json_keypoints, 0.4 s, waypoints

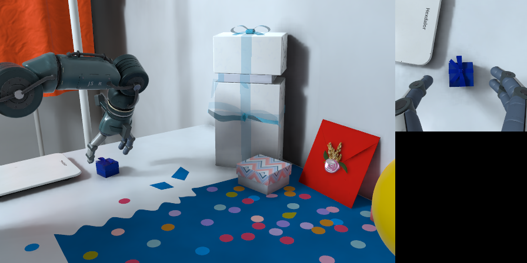R 492 285 56, -13 46 -88, 97 26 0, 77, tips 0 -46 123, 10 46 123, -10 45 123. Camera 201 -658 424, 47 82 -32, 86 -50 -3
{"arm": {"points": [506.9, 229.7, 161.6, 444.8, 272.1, 56.3, 538.4, 297.5, 56.0], "thumb": [0.0, -45.9, 122.5], "index": [9.7, 45.5, 123.4], "middle": [-9.7, 45.5, 123.4]}}

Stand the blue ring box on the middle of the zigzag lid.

{"arm": {"points": [506.1, 236.3, 134.5, 453.4, 282.1, 29.5, 528.1, 302.4, 29.4], "thumb": [0.0, -37.9, 122.5], "index": [9.7, 34.2, 123.3], "middle": [-9.7, 34.2, 123.3]}}
